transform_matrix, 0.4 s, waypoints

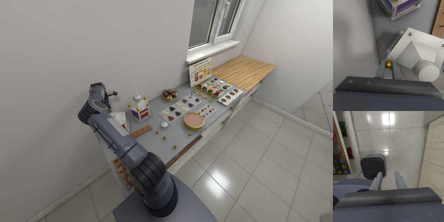R 300 -308 314, 0 0 -100, 0 -100 0, 35. L 110 819 154, 0 3 -100, -22 -98 -3, 18. Base. Head 47 46. Camera 25 62 796, 47 51 -72, 74 -68 0
right matrix: 1.000 0.001 -0.001 0.300 0.001 -1.000 -0.002 -0.308 -0.001 0.002 -1.000 0.314; gripper: 0.035
left matrix: 0.977 -0.215 -0.001 0.110 -0.215 -0.976 0.035 0.819 -0.008 -0.034 -0.999 0.154; gripper: 0.018
base: 0.000 0.000 0.000
head: 0.826 0.803

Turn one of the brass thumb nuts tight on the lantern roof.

right matrix: 1.000 0.001 -0.002 0.300 0.001 -1.000 -0.001 -0.308 -0.002 0.001 -1.000 0.314
left matrix: 0.974 -0.225 0.001 0.110 -0.224 -0.974 0.038 0.818 -0.008 -0.037 -0.999 0.154; gripper: 0.033
head: 0.824 0.803
